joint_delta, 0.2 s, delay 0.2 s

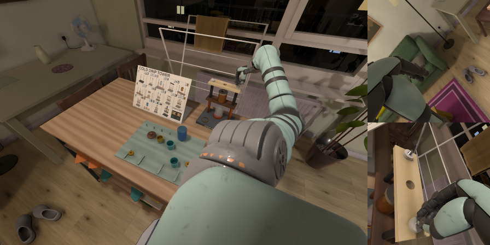R joints -32 56 70 73 88 -91 12, 85 -804 285, -1 0 -100, 71 -71 0, 0, tips 14 35 102, 19 44 104, 5 48 104. L joints 81 86 -47 106 118 -103 73, 460 319 527, 0 0 -100, -100 0 0, 81, tips 13 10 103, 18 -89 104, 3 -90 105. Torso joints 425. Base. Head -63 46. Camera 29 -72 699, 31 -62 -72, -89 -46 0

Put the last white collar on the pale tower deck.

R498501502502502498502532t499481502i501518501m500515501 B500500500 E501500
